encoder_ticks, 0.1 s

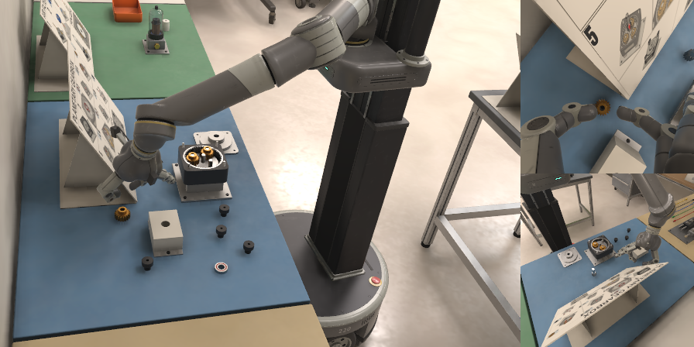R joints -53 83 -56 66 27 61 146, 728 192 76, 18 -35 -92, -91 -42 -2, 30, tips 0 -28 158, 30 125 157, 0 25 160, -30 124 157. Torso joints 885. Base. Camera 960 1364 1044, -37 -72 -59, -92 37 12
1447,2989,1411,2803,2352,2743,3715,30,0,-28,158,30,125,157,0,25,160,-30,124,157,885,0,0,2048

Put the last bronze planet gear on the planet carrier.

1485,3050,1390,2680,2310,2850,3777,30,0,-28,158,30,125,157,0,25,160,-30,124,157,885,0,0,2048
